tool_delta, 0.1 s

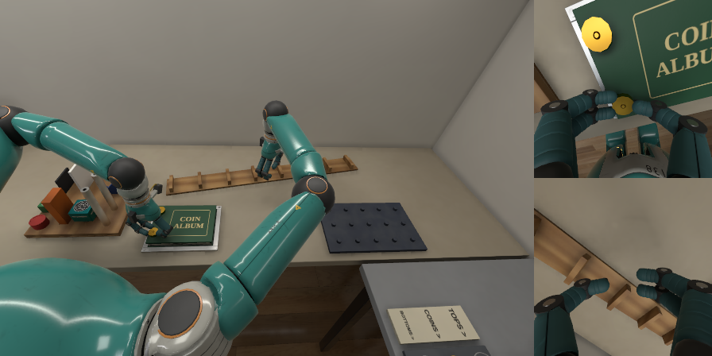R 46 576 642, 0 100 1, -53 1 -85, 33, tips 0 -26 129, 12 24 131, -12 25 131. L -293 617 401, 0 100 -1, 96 0 -29, 19, tips 0 20 129, 12 -15 131, -12 -16 131. Base. Camera 651, 4 68 73, 100 -6 0

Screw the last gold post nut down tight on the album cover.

R500500500500500500499t500500500i500500500m500500500 L499500500499500528485t500490495i500509496m500509496
